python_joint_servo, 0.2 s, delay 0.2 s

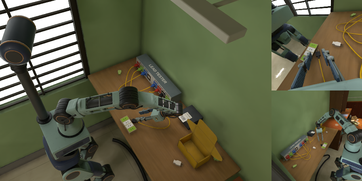R joints 38 61 20 75 7 89 31, 445 -92 90, -45 61 -65, 81 58 -1, 44. Torso joints 361. Base. Camera -63 -806 1378, 35 54 -76, 85 -53 1
arm.servo_j([0.662, 1.065, 0.350, 1.308, 0.123, 1.556, 0.540])
arm.gripper.move(0.044)
torso.move(0.361)
base.move(0.000, 0.000, 0.000)

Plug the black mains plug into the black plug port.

arm.servo_j([0.653, 1.133, 0.340, 1.293, 0.095, 1.533, 0.488])
